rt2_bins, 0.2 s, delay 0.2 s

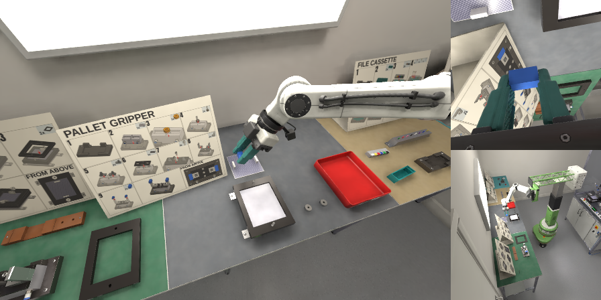R 793 6 156, 5 54 -84, -100 8 0, 30. Base. Head -22 50. Camera 514 166 568, 59 -23 -77, -37 -93 0

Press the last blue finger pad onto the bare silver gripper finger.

0 128 128 128 128 128 128 255 122 161 128 128 128
